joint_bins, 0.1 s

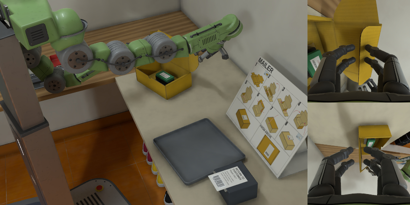R joints 10 66 8 23 91 -136 -136, 685 -150 207, -8 64 -76, -100 -9 2, 24, tips 19 -20 147, 18 20 147, -18 20 147, -18 -20 147. L joints -26 -23 37 100 -24 -58 -127, 598 84 190, 96 8 -27, 27 2 96, 22, tips 19 22 145, 18 -17 145, -18 -15 145, -18 23 146. Torso joints 691. Base. Camera -310 -1411 1134, 40 70 -59, 83 -55 -10

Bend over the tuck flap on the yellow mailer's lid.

128 128 128 128 128 128 128 49 128 128 128 128 128 128 128 128 128 128 128 128 127 126 135 131 137 116 124 28 128 128 128 128 128 128 128 128 128 128 128 128 128 128 128 128
